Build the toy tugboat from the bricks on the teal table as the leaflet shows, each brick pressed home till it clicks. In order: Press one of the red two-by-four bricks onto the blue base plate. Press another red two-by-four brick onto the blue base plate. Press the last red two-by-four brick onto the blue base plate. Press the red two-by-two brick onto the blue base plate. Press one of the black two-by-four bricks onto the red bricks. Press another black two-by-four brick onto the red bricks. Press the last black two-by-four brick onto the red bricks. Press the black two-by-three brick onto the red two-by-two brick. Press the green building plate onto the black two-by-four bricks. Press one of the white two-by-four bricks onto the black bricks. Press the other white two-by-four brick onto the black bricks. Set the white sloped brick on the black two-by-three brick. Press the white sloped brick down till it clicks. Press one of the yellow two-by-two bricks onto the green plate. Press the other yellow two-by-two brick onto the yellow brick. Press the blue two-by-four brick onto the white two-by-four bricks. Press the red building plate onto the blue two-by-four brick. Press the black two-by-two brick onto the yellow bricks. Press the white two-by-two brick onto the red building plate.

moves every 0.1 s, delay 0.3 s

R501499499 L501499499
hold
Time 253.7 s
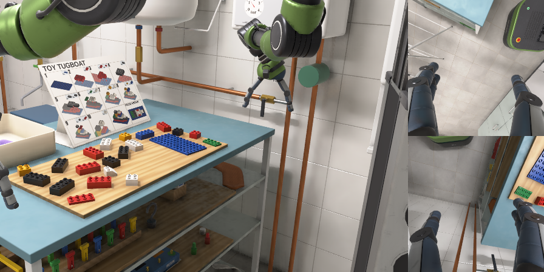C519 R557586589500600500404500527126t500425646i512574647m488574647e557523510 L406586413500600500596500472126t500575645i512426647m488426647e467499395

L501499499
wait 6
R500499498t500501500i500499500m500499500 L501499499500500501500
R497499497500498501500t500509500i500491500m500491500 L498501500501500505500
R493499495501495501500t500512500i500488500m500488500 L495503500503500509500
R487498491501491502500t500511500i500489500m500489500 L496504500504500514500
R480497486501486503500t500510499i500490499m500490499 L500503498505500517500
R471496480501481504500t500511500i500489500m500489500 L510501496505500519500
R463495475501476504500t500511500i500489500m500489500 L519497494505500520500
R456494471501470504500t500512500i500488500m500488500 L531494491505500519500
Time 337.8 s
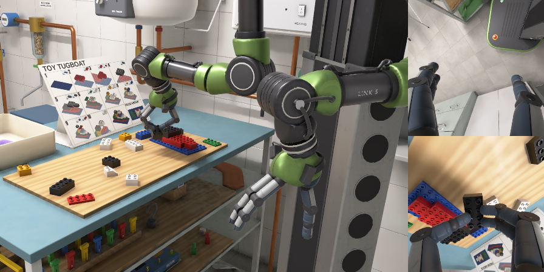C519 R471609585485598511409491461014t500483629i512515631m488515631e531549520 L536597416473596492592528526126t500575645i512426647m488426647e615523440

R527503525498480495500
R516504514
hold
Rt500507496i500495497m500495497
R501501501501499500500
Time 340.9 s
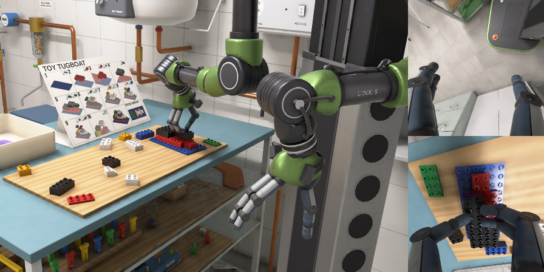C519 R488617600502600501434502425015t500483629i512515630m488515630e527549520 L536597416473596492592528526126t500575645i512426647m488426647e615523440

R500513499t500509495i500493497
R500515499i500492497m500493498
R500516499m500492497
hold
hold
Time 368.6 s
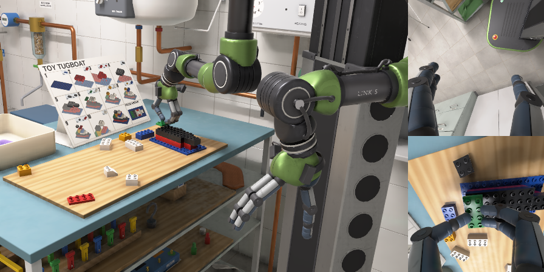C519 R471612611500600500574500433014t500484629i512515631m488515631e524550523 L536597416473596492592528526126t500575645i512426647m488426647e615523440

R500502499
R500504499500501500500
R500506499
R500507499
R500506499
R500505500
R500504499
R499503499
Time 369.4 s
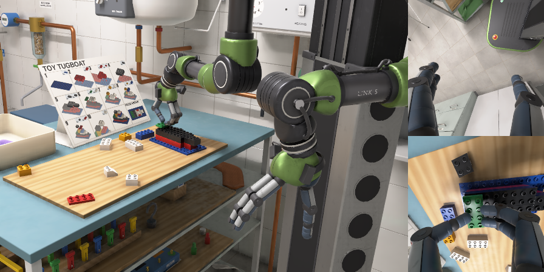C519 R471614611500600500573500432014t500484629i512515631m488515631e524550523 L536597416473596492592528526126t500575645i512426647m488426647e615523440

R500505499
R500508499t500507496m500494496
R500512499t500508496i500493497m500493496
R500515499500500500500t500509495m500492496
R500515499i500492497
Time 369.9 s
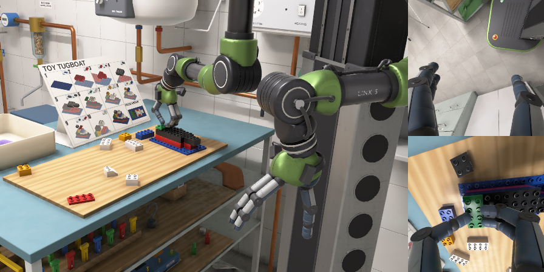C519 R471616611500600500573500432014t500484629i512515631m488515631e524550523 L536597416473596492592528526126t500575645i512426647m488426647e615523440

R500514499
Rm500492497
hold
hold
R501507499t500505498i500495499m500496499
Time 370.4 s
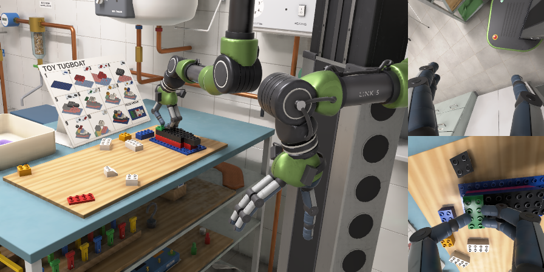C519 R471617611499600502573502432015t500484628i512516630m488516630e524550523 L536597416473596492592528526126t500575645i512426647m488426647e615523440

R501503499t500500501i500499500m500499500
R500500499t500498500i500501500m500501500
R500498499m500502500
R500497499
R500496499i500501500m500501500
R499492498500499500500i500501500
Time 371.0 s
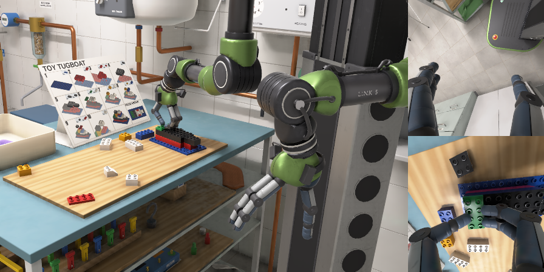C519 R471617611500600501573501432016t500483627i512517630m488517630e524550523 L536597416473596492592528526126t500575645i512426647m488426647e615523440

R495490496500497500500t500499501
R482489490500490500500t500498502i500501501m500501501
R466490482500482500500
R448495472500472500500
R434501464500464500500i500501500
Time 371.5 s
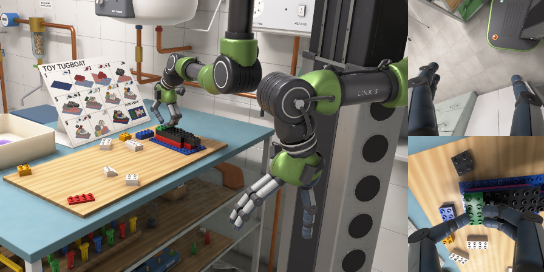C519 R470614610500600501576501435019t500482628i512518630m488518630e524550523 L536597416473596492592528526126t500575645i512426647m488426647e615523440

R425507459499460500500
R422510457499459500500
R427510460499463500500
R436508464499468501500
R452506473499476501500
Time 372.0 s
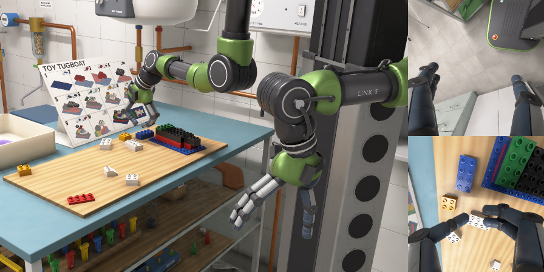C519 R441615596501600501598499481021t500481629i512519631m488519631e519550530 L536597416473596492592528526126t500575645i512426647m488426647e615523440

R467504481499484501500
R482502489499491501500
hold
hold
hold
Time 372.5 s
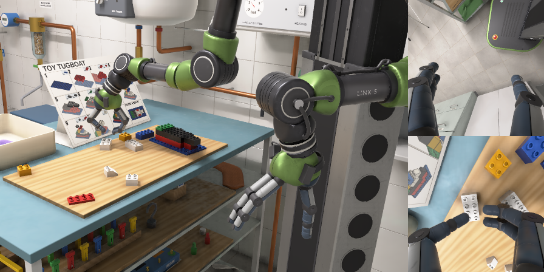C519 R424617588501600500600499508021t500481629i512519631m488519631e509548537 L536597416473596492592528526126t500575645i512426647m488426647e615523440

hold
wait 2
R501505500
R501511500
R501516500
R500516500
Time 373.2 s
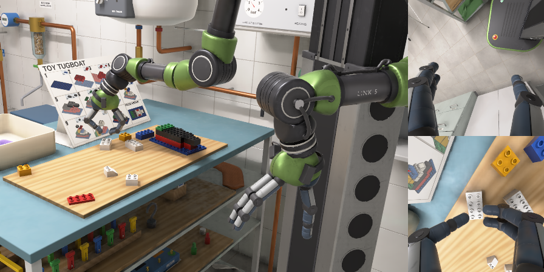C519 R424617587500600500600500510021t500481629i512519631m488519631e509548537 L536597416473596492592528526126t500575645i512426647m488426647e615523440

R500513499
R500510499t500504500i500496500m500496500
R501506499t500505500i500495500m500495500
R501504499i500495500m500495500
Rt500505500i500495500m500495500
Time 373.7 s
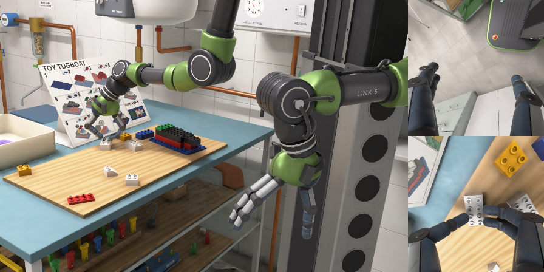C519 R424623588500600500600500510021t500481629i512519631m488518631e508548538 L536597416473596492592528526126t500575645i512426647m488426647e615523440

Rt500502499i500498499m500498499
Rt500506496i500496497m500496497
Rt500509494i500493496m500493496
Rt500510494m500492496
Ri500492496
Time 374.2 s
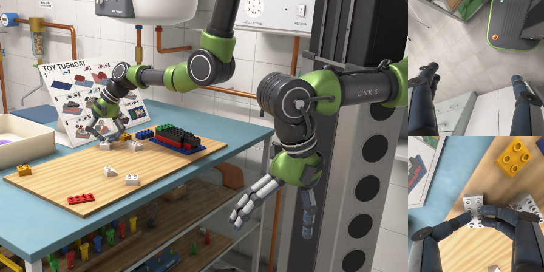C519 R424624587500600500600500510014t500484630i512515631m488515631e507548538 L536597416473596492592528526126t500575645i512426647m488426647e615523440

R501498500
R501492500
R506482501501502500500
R515472503501505500500
R532468507500511500500
R553470513500518500500
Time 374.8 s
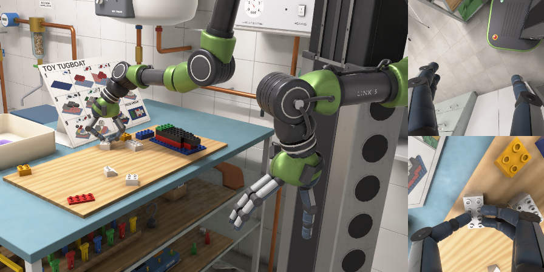C519 R424622588500600500600500509014t500484629i512516631m488516631e508548538 L536597416473596492592528526126t500575645i512426647m488426647e615523440

R570474518500525500500
R581478520500530500500
R586482521500534499500
R587486521500536499500
R583491520500536499500
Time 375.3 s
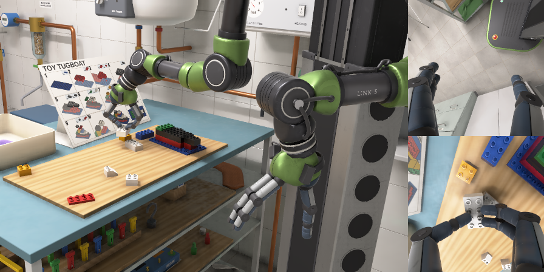C519 R445611592499600500599501484014t500484629i512516631m488516631e522550527 L536597416473596492592528526126t500575645i512426647m488426647e615523440

R575497518500534499500
R560502514500528499500
R542505510501520499500
R525505506501512499500
R512504504
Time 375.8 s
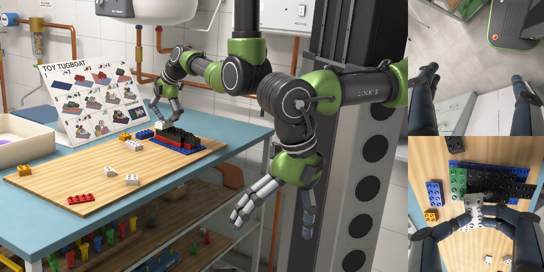C519 R477608599499600499580500441014t500484629i512516631m488516631e529548512 L536597416473596492592528526126t500575645i512426647m488426647e615523440

hold
hold
R500500500500500499500
hold
hold
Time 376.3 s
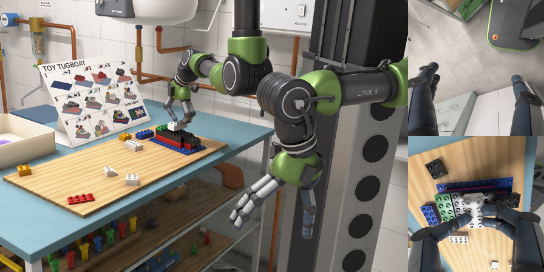C519 R483609601500600500574500432014t500484629i512516631m488516631e529548509 L536597416473596492592528526126t500575645i512426647m488426647e615523440

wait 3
R500502500
R501504500500499500500
R501506500
R500507500
R500506500
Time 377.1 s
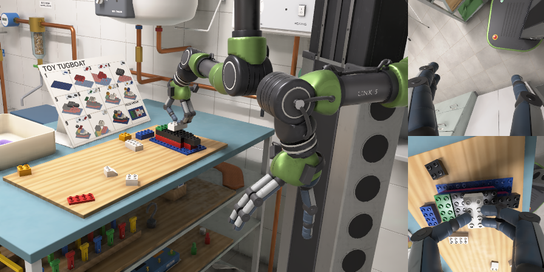C519 R483609601500600500574500433014t500484629i512516631m488516631e529548509 L536597416473596492592528526126t500575645i512426647m488426647e615523440

R500506499
R499504499
R499503498
R499505499
R500508499
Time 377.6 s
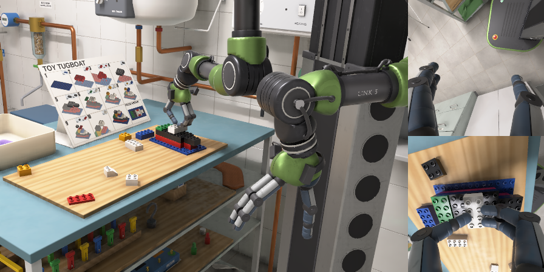C519 R483612601500600500574500433014t500484629i512516631m488516631e529548510 L536597416473596492592528526126t500575645i512426647m488426647e615523440

R500512500
R500516500
R500516499
R500514499499500500500
hold
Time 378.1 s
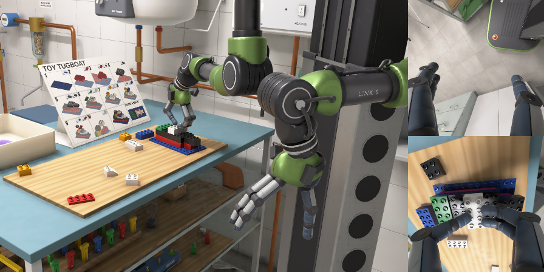C519 R483613601500600501574501433015t500484629i512516630m488515630e529548510 L536597416473596492592528526126t500575645i512426647m488426647e615523440

hold
hold
R500508499t500507497i500493498m500493498
R500504499t500502499i500498499m500497499
R500501499t500499500i500501500m500501500
R500499499t500499500
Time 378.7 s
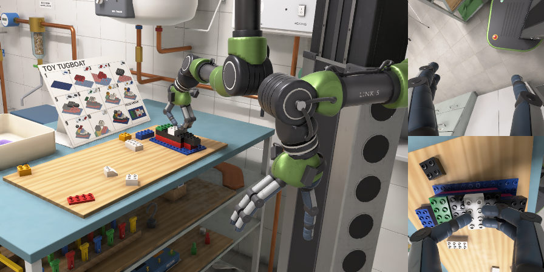C519 R483614601499600501574501433015t500485627i512517630m488517630e529548510 L536598416473596493592528526126t500575645i512426647m488426647e615523440

R500498499
R500496499
R500493499500499500500t500499500i500501500
R498490499500497500500t500498501m500501501
R491488497500488500500t500497502i500501501
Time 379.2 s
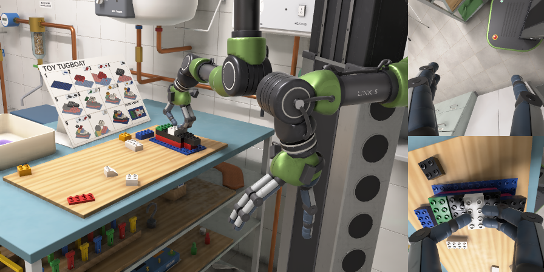C519 R483614601500600500574500433016t500484627i512517630m488517630e529548510 L536597416473596492592528526126t500575645i512426647m488426647e615523440

R482488494500478500500
R471491489500465500500m500501500
R462496485500455500500
R456503482500447500500
R452508481500443501500
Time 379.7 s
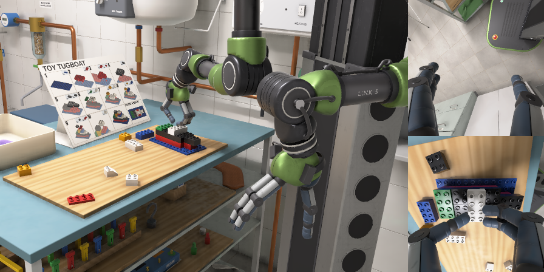C519 R480609599500600500584500445020t500481629i512519630m488518630e528548512 L536597416473596492592528526126t500575645i512426647m488426647e615523440

R451513481499442501500
R451516481499443501500
R455517482499448501500
R460515484499454501500
R470511488499466501500
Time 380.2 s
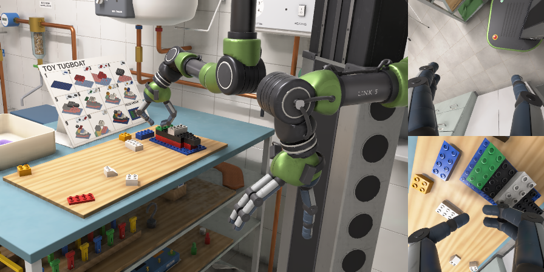C519 R462612593501600501599499516021t500481629i512519631m488519630e523550524 L536597416473596492592528526126t500575645i512426647m488426647e615523440

R480507492499476501500
R489504495
R495501497500494500500
hold
hold
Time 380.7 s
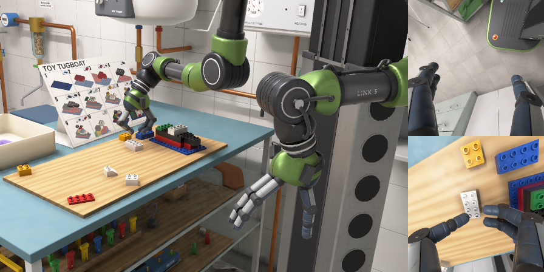C519 R448617589500600500577500564021t500481629i512519631m488519630e516549534 L536597416473596492592528526126t500575645i512426647m488426647e615523440

hold
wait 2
R501506500
R501512500
R501516500
R501516500
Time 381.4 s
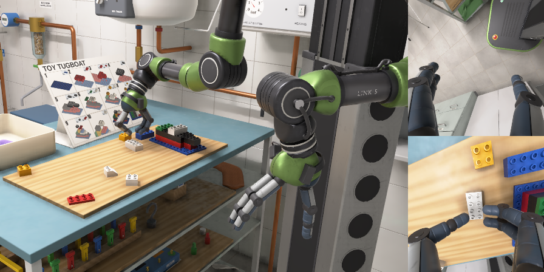C519 R447617588500600500575500567021t500481629i512519631m488519630e515549535 L536597416473596492592528526126t500575645i512426647m488426647e615523440

R500513500
R500510499t500504500i500496500m500496500
R500506499t500505500i500495500m500495500
R500504499i500495500
Rt500505500i500495500m500495500
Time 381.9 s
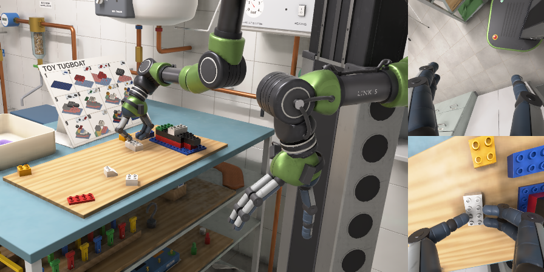C519 R447623588500600500575500567021t500481629i512519631m488519630e515549535 L536597416473596492592528526126t500575645i512426647m488426647e615523440

Rt500502499i500498499m500498499
Rt500505496i500495497m500496497
Rt500509494i500493495m500493496
Rt500510494i500492496
hold
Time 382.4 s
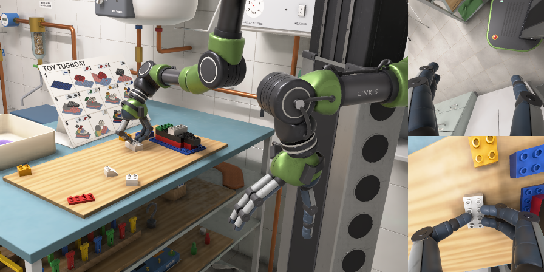C519 R447624588500600500575500567014t500484630i512516632m488516631e514549535 L536597416473596492592528526126t500575645i512426647m488426647e615523440

R501497500
R501492500
R505481501500504500500
R511470502500510500500
R524463504500523500500
R540462506500537500500
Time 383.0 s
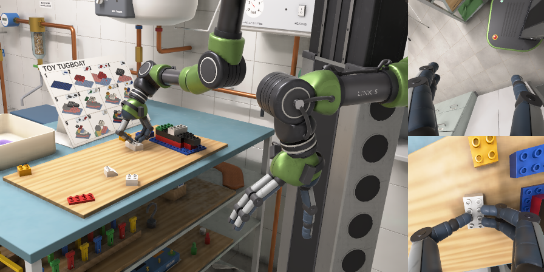C519 R448623588500600500575500567015t500484629i512516631m488516631e515549535 L536597416473596492592528526126t500575645i512426647m488426647e615523440

R553464509500550500500
R560468510500559500500
R562474511500563500500
R562483511500564500500
R558491511501560500500
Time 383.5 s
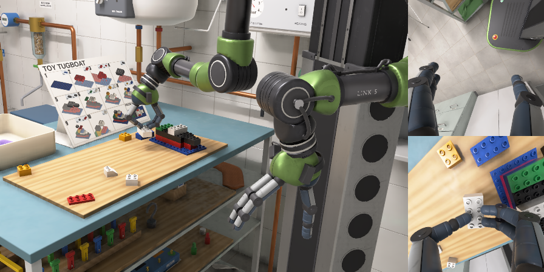C519 R461609591500600500596500529015t500484629i512516631m488516631e525550521 L536597416473596492592528526126t500575645i512426647m488426647e615523440

R551497510501554499500
R540501508501543499500
R526505505501529499500
R515506503501516499500
hold
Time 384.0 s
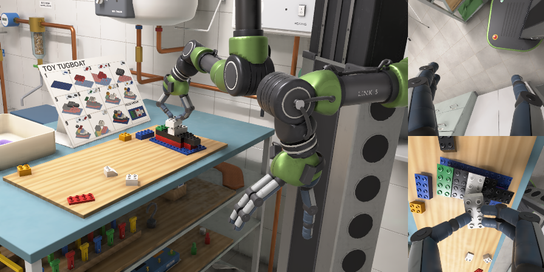C519 R484604594500600499586500449014t500484629i512516631m488516631e530547504 L536597416473596492592528526126t500575645i512426647m488426647e615523440

hold
hold
hold
hold
hold
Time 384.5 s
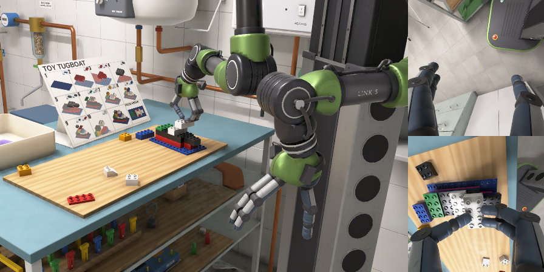C519 R489605595500600500574500433015t500484629i512516631m488516631e530546502 L536597416473596492592528526126t500575645i512426647m488426647e615523440

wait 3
R500504500
R500507500499500500500
R500510500
R500510500
R500510500
R499509500
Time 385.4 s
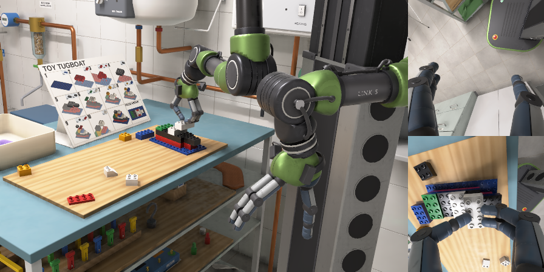C519 R489607595500600500574499433015t500484629i512516631m488516631e530546502 L536597416473596492592528526126t500575645i512426647m488426647e615523440

R499508501
R499507501
R500506500
R500505500
R500504499
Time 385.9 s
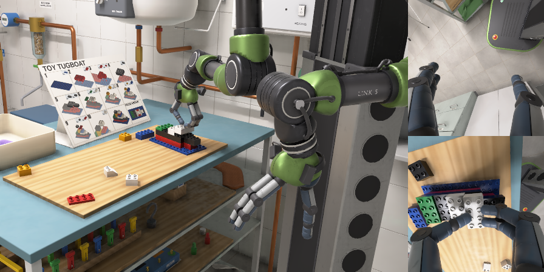C519 R489611595500600499574499433015t500484629i512516631m488516631e530546503 L536597416473596492592528526126t500575645i512426647m488426647e615523440

R499504499
R499505499
R500508500
R500512500
R500516500500500499500t500509495i500492495m500492496
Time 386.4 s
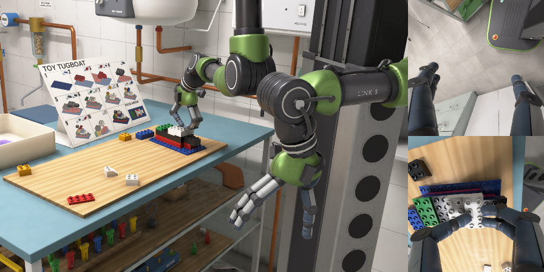C519 R489612595500600500574499433015t500484629i512516631m488516631e530546503 L536597416473596492592528526126t500575645i512426647m488426647e615523440

R500516499
Ri500492496m500492497
R501513499
hold
hold
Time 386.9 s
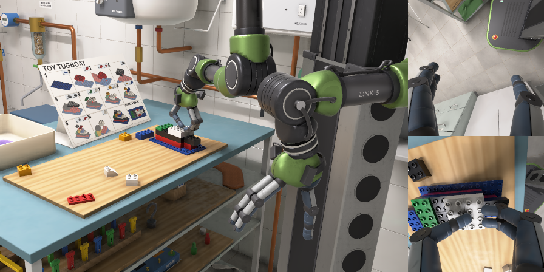C519 R489614595500600501574500433015t500485627i512517630m488517629e530546503 L536598416473596493592528526126t500575645i512426647m488426647e615523440

hold
R500507499t500504499i500495499m500496499
R501503499t500500501i500499500m500499500
R500500499t500499500i500501500m500501500
R500498500
R500497500
R500496500
R500493499500499500500
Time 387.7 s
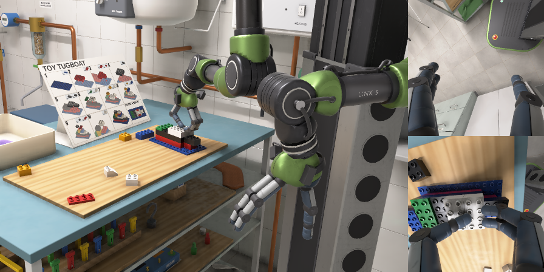C519 R489614595501600500574499433016t500484627i512517630m488517629e530546503 L536597416473596492592528526126t500575645i512426647m488426647e615523440

R498490496500496500500t500498502i500501501m500501501
R492488489500488500500t500497502
R485488479500478500500t500493502i500505501m500505501
R476493467499464500500t500490501i500509500m500509500
R469499458499453501500m500508500
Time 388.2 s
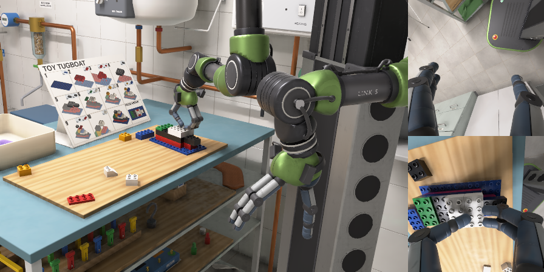C519 R489611595501600500576499435018t500483628i512518630m488518630e530546503 L536597416473596492592528526126t500575645i512426647m488426647e615523440

R464504452499445501500
R463507449499441501500
R462508448499440501500
R462508448499439501500
R461508448499439501500
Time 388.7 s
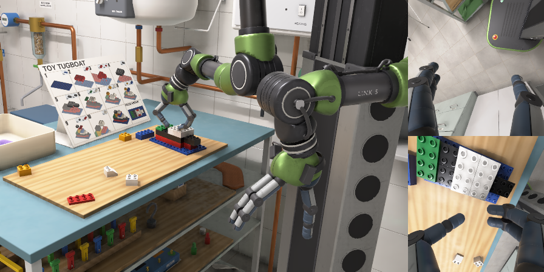C519 R476610579502600500600498494037t500472629i512527630m488526630e535546503 L536597416473596492592528526126t500575645i512426647m488426647e615523440

R461509448498439501500
R461509447498439501500
R461509446498439501500
R461509446498439501500
R461508446498441500500
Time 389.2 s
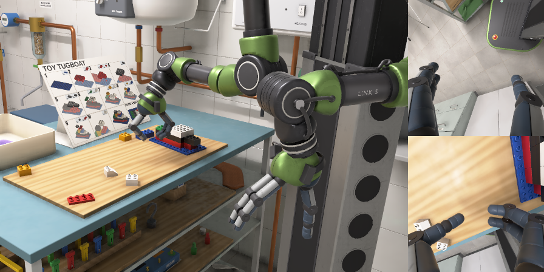C519 R461613560501600501576498565037t500472629i512527630m488526630e536548514 L536597416473596492592528526126t500575645i512426647m488426647e615523440

R463508450499446500500
R468507455499453500500
R475505466499464500500
R483503476499476500500
R491501487499487500500
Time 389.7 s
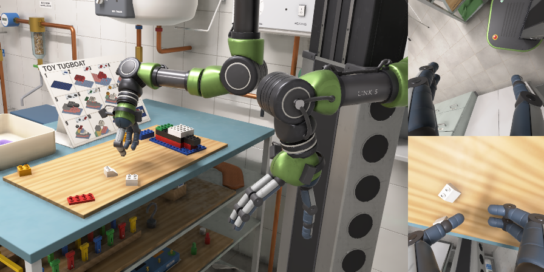C519 R445617540500600501505499600037t500472629i512527630m488527630e524550526 L536597416473596492592528526126t500575645i512426647m488426647e615523440

R496500494499494500500
hold
R500500499
hold
hold
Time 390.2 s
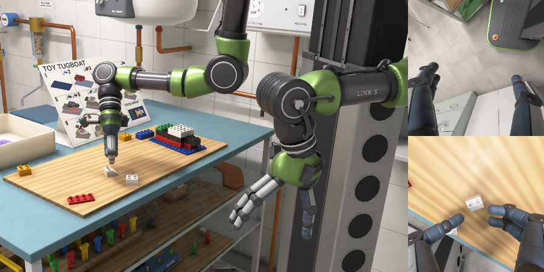C519 R439618532500600500477500597037t500472629i512527630m488527630e518550528 L536597416473596492592528526126t500575645i512426647m488426647e615523440

hold
R501507500500498500500
R501515500500496500500
R501521500
R500521500
R500518500
R500513500t500504500i500496500m500496500
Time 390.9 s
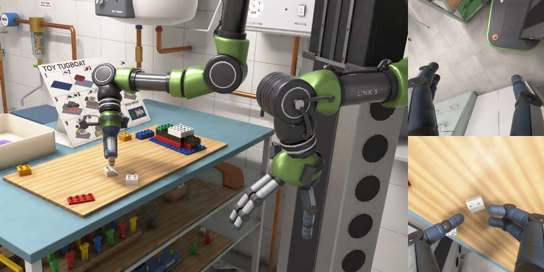C519 R440621532500600500474500597037t500472629i512527630m488527630e517550528 L536597416473596492592528526126t500575645i512426647m488426647e615523440

R501509500t500505500i500495500m500495500
hold
R501503500t500505500i500495500m500495500
Rt500501500i500500501m500500501
Rt500503498i500498499m500498499
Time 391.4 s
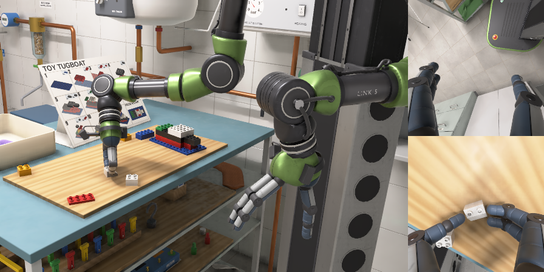C519 R439627532500600500473500596030t500476629i512523630m488523630e515550529 L536597416473596492592528526126t500575645i512426647m488426647e615523440

Rt500506497i500496498m500497499
Rt500509495i500493497m500494498
hold
R500497500t500508497i500492497
R501492501i500491497
